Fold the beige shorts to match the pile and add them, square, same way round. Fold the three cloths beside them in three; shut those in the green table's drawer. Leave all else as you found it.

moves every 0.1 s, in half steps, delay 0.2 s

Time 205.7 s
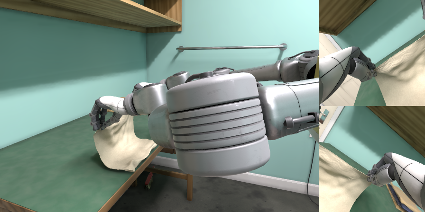C514 R470556466447583519422444527000t518547634i527554636m506550635r489551631e577534516 L450558414448583522576556468000t518455634i526444636m507447636r489449631e517520308

Rt505539476 L501500502t506460476
Rt505539476 Lt506460476
Rt505539476 Lt506460476
Rt505539476 Lt506460476
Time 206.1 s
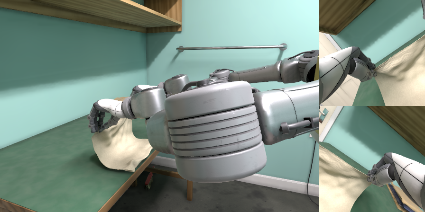C514 R469558467446582519422443528000t518547634i527554636m506550635r489551631e577535516 L449560414448582523575557468000t518455634i526444636m507447636r489449631e517522309

Rt505539476 Lt506460476
Rt505539476 Lt506460476
Rt505539476 L500496500t506460476
Rt505539476 Lt506460476
Rt505539476 Lt506460476
Rt505539476 Lt506460476
Rt505539476 Lt506460476
R508490497t505539476 L509490499t506460476
R515478494499500498500t505539476e497480502 L517476496499500498500t506460476
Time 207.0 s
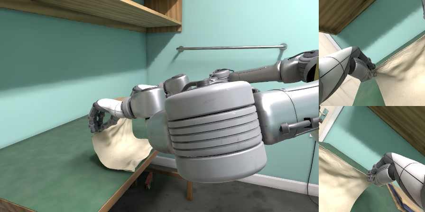C514 R469558467446582519423443528000t518547634i527554636m506550635r489551631e577535516 L448560414448582523575557468000t518455634i526444636m507447636r489449631e517522309

R524460493499500496500t505539476 L526458492497500495500t506460476
R534444489497500492500t505539476e498478504 L534444489495500493500t506460476e503448490
R535436487496500491500t505539476e497460507 L536436489496500491500t506460476e503442490
R534432489496500491500t505539476e497448507 L532432490496500491500t506460476e506442488
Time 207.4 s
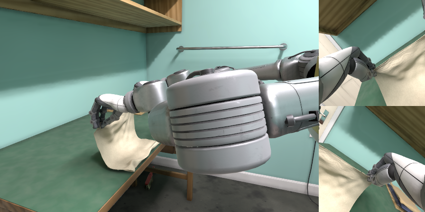C514 R472553465448583518421445528000t518547633i527554636m506550635r489551631e577532517 L452554413449583522577555467000t518455634i526444636m507447636r489449631e517519307

R527430490499500491500t505539476e495444503 L527430490496500491500t506460476e507442493
R524430493498500490500t505539476 L524430493496500491500t506460476
R518428495496500491500t505539476 L518428495496500491500t506460476
R514424495496500491500t505539476 L513426498496500491500t506460476
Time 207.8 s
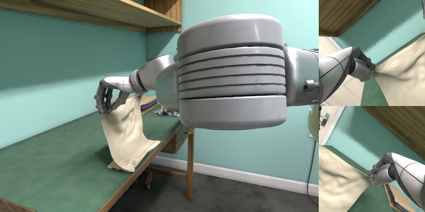C514 R478539463453587517418450529000t518547633i527554636m506550635r489551631e576523518 L458541411455587520580549466000t518455634i526444636m507447636r489449631e519507304

R508426497496500491500t505539476e493446493 L509424499494500492500t506460476e502470506
R503426500497500492500t505539476 L504426499495500493500t506460476e505452511
R500424503497500492500t505539476 L501426502495500493500t506460476e508440514
R500424503498500494500t505539476 L500422503498500494500t506460476
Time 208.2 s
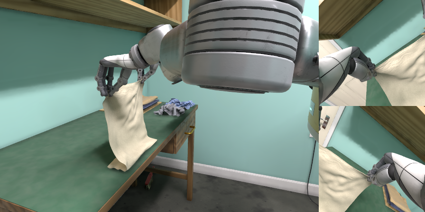C514 R480525462459590514415457530000t518548633i527554636m506550635r489551631e575513517 L460527410461590517583543464000t518455634i526444636m507447636r489449631e520497304

R498424504498500494500t505539476 L498424504498500494500t506460476
R495424503498500494500t505539476 L495426503497500495500t506460476
R493430505498500494500t505539476 L493432505497500495500t506460476
R493438505498500494500t505539476 L493438505497500495500t506460476
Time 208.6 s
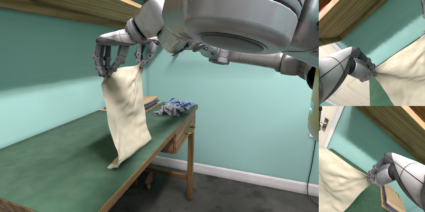C514 R480510462464592513413462530000t518548633i527554636m506550635r489551631e574502515 L459512410465592515585539464000t518455634i526444636m507447636r489449631e522486306

R493450505t505539476 L493448505498500497500t506460476
R495460503499500498500t505539476 L493460505498500497500t506460476
R498476504t505539476 L498476504t506460476
Rt505539476 L500488503t506460476
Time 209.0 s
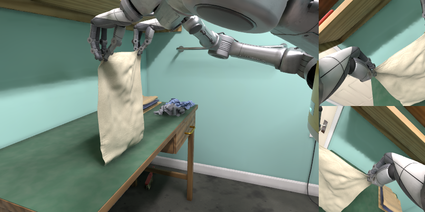C514 R478498463467594512411465531000t518548633i527554636m506550635r489551631e573494512 L458501411468594514586535463000t518455634i526444636m507447636r489449631e523480310

R503496500t505539476 Lt506460476
Rt505539476 Lt506460476
R503498500t505539476 Lt506460476
R506498501t505539476 L504500499t506460476
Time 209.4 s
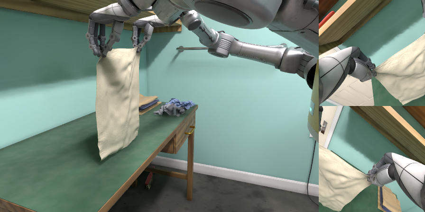C514 R477496463467594511411466531000t518548633i527554636m506550635r489551631e573493511 L457499411469594513586534463000t518455634i526444636m507447636r489449631e523479311

R509502499499500498500t505539476 L510504498t506460476
R517508496499500496500t505539476e502498503 L517508496499500498500t506460476e502498496
R524514493498500494500t505539476 L524514493499500496500t506460476e505494494
R529516489498500494500t505539476 L529518489498500494500t506460476e504500492
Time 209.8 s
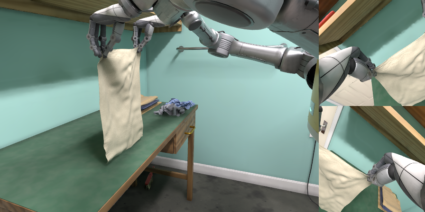C514 R478497463468594511411466531000t518548633i527554636m506550635r489551631e573493511 L458500411469594513586534463000t518455634i526444636m507447636r489449631e523479311

R530520491498500494500t505539476 L532520490497500492500t505460476
R530518491498500494500t505539476 L529520489495500493500t505460476
R532520490498500494500t505539476 L529520489497500495500t505460476
R532518490498500494500t505539476 L532520490498500494500t505460476
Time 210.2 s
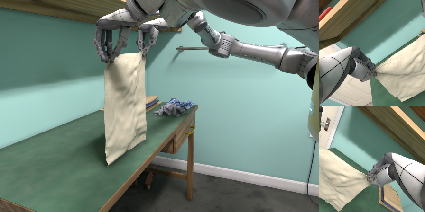C514 R484501461472595510410470531000t518548633i527554636m506550635r489551631e574493512 L463504409473595512588530462000t518455634i526444636m507447636r489449631e524479308

R531518488497500495500t505539476 L534518489498500494500t505460476
R531518488497500495500t505539476 L534516489t505460476
R534520489498500494500t505539476 L532516490498500497500t505460476
R534520489t505539476 L532518490497500495500t505460476
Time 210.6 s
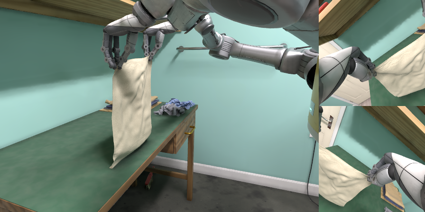C514 R490505458475596508409473532000t518548633i527554636m506550635r489551631e575495514 L469508406476596510589526462000t518455633i526444636m507447636r489449631e525479305

R532520490499500496500t505539476 L532518490t505460476
R530520491499500496500t505539476 L531518488499500496500t505460476
R529520489499500496500t505539476 L529518489499500496500t505460476
R531522488498500497500t505539476e503506505 L530520491t505460476
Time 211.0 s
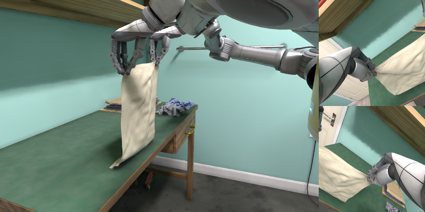C514 R496509456478597508408476532000t518548633i527554636m506551635r489551631e575497515 L475512404478597509589524462000t518455633i526444636m507447636r489449631e527480302

R531522488498500497500t505539476 L530520491498502497500t505460476
R530522491t505539476 L529522489t505460476
R529524492499500496500t505539476 L529522489498500497500t505460476e506500491
R527524490t505539476 L529522489t505460476
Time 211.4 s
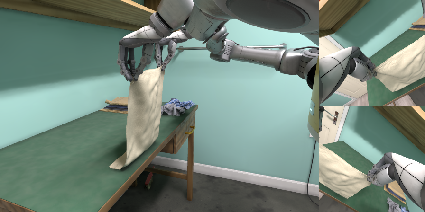C514 R502514454479598507408478532000t518548633i527554636m506551635r489551631e576499517 L481517402480598509590521461000t518455633i526444636m508447636r489449631e528481299

R527524490t505539476e509494509 L529520492t505460476
R529524489499500498500t505539476e511484509 L529524492498500497500t505460476
R530524491498500497500t505539476e510488508 L527524490t505460476
R529524492499500496500t505539476e502506503 L527524490499500496500t505460476
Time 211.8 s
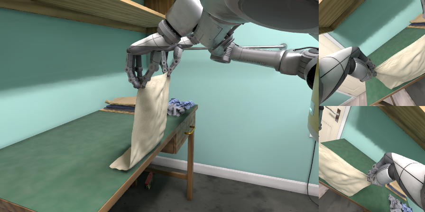C514 R507520452481598507408480532000t518548633i527554636m506551635r489551631e577500518 L486522400481598508590520461000t518455633i526444636m508447636r489449631e530481296

R524522493t505539476e500512503 L524520493t505460476
R520520493499500498500t505539476 L520518493t505460476
R517516496499500498500t505539476 L518514495499500498500t505460476
R512510496t505539476 L514510495t505460476
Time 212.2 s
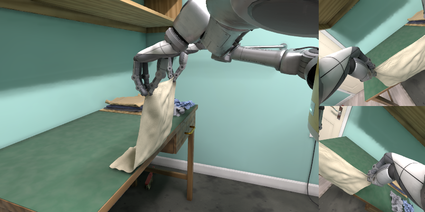C514 R512525450483598506407482532000t518548633i527554636m506551635r489551631e578499519 L491527398483598507590518461000t518455633i526444636m508447636r489449631e530483294

R508504497499500498500t505539476 Lt505460476
Rt505539476 Lt505460476
Rt505539476 Lt505460476
Rt505539476 Lt505460476
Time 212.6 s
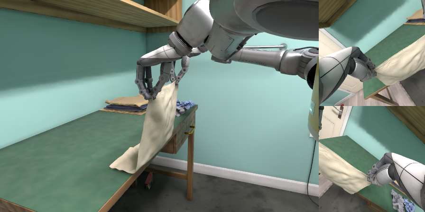C514 R514527449484598505407483532000t518548633i527554636m506551635r489551631e578501519 L493529397484598507591517461000t518455633i526444636m508447636r489449631e531484293

Rt505539476 Lt505460476
Rt505539476 Lt505460476
Rt505539476 Lt505460476
R500500503t505539476 L500500503t505460476
R495504506501500502500t505539476 L493504505500500503500t505460476
R487510509503500505500t505539476 L487510506502500506500t505460476
R480516509503500508500t505539476 L481516511503500508500t505460476
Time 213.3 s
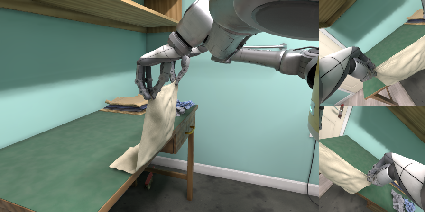C514 R513527449484599505407483532000t518548633i527554636m506551635r489551631e578501519 L493529397484598507591517461000t518455633i526444636m508447636r489449631e531484293

R475520510503500508500t505539476 L476520512503500508500t505460476
R475522513501500509500t505539476 L475520513503500508500t505460476
R475522513502500510500t505539476 L474520511504500509500t505460476
R475520513502500510500t505539476 L475520513504500509500t505460476
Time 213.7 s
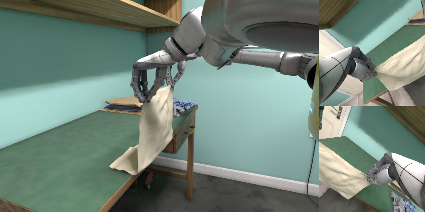C514 R509530451480598507408478532000t518548633i527554636m506551635r489551631e578504520 L489532399480598508590522462000t518455633i526444636m508447636r489449631e529487295

R475520510504500509500t505539476 L474522511504500509500t505460476
R475522510504500509500t505539476 L476522512506500508500t505460476
R476524512504500509500t505539476 L476522512506502508500t505460476
R476522512501500509500t505539476 L476522512504502509500t505460476
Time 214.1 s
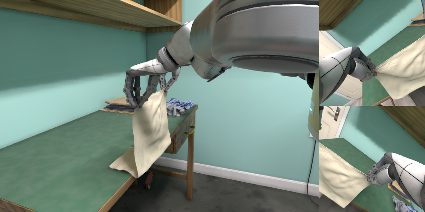C514 R503535453473596509409472531000t518548633i527554636m506550635r489551631e578508520 L482536401474596510588528462000t518455633i526444636m507447636r489449631e526492296

R476522512501500509500t505539476e501518502 L476522512504500509500t505460476
R476524512502500510500t505539476 L475522510504500509500t505460476
R476522512502500510500t505539476 L475524510504500509500t505460476
R476524512504500509500t505539476 L476524512504500509500t505460476e489524512
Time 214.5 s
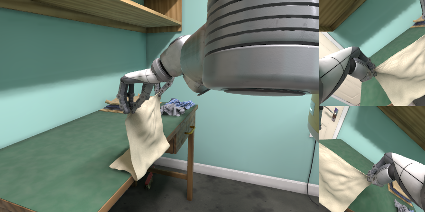C514 R497540455468594511411466531000t518547633i527554636m506550635r489551631e578513520 L477541404469594514586534463000t518455634i526444636m507447636r489449631e524497298

R476524512504500509500t505539476 L478524511504500509500t505460476
R478526511501500509500t505539476 L476522512504500509500t506460476
R478524511501500509500t505539476 L478524511503500508500t506460476
R478524511502500510500t505539476 L478526511503500508500t506460476
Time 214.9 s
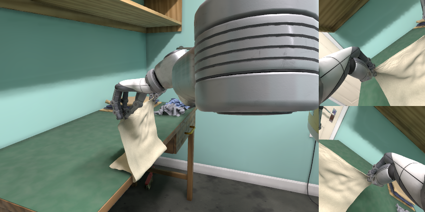C514 R491545458462592514414460530000t518547633i527554636m506550635r489551631e578517520 L471546406463591516584540464000t518455634i526444636m507447636r489449631e522502300

R478526511504500509500t505539476 L478526511504500509500t506460476
R478524511504500509500t505539476e502522499 L478526511504500509500t506460476
R479526512501500509500t505539476e502520499 L477526509504500509500t506460476
R479526512501500509500t505539476e500522497 L480524509504500509500t506460476
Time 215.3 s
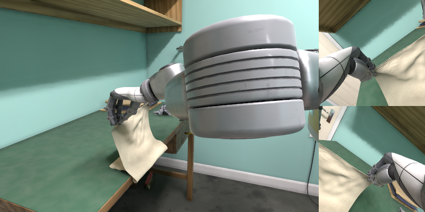C514 R486550460457589515416454529000t518547633i527554636m506550635r489551631e578522520 L466552408458589518582546465000t518455634i526444636m507447636r489449631e520508302

R478526511502500510500t505539476e499526496 L480526509504500509500t506460476
R480526509504500509500t505539476e498524494 L478526511504500509500t506460476
R481526508503500508500t505539476 L480526509503500508500t506460476
R484524509503500508500t505539476 L482522510505500507500t506460476
